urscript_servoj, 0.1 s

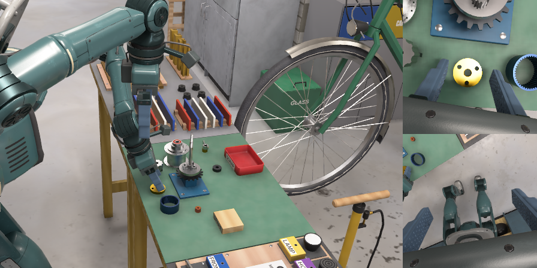R joints 150 22 -120 84 -36 97 -130, 402 -109 416, 0 0 -100, 0 -100 0, 110. L joints 98 47 -119 126 -126 69 98, 430 192 36, 41 7 -91, 17 -99 0, 58. Torso joints 404. Base. Camera 430 -971 904, 8 85 -52, 100 -6 7
servoj([2.6260, 0.3820, -2.0875, 1.4619, -0.6349, 1.6966, -2.2635]) # right
rq_move(0) # right
servoj([1.7155, 0.8261, -2.0854, 2.1966, -2.1969, 1.2091, 1.7162]) # left
rq_move(121) # left
set_torso([0.404])
set_base([0.000, 0.000, 0.0000])

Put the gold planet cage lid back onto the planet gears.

servoj([2.6263, 0.3811, -2.0870, 1.4586, -0.6343, 1.6992, -2.2645]) # right
servoj([1.7219, 0.8185, -2.1042, 2.1929, -2.2025, 1.1965, 1.7272]) # left
set_torso([0.403])
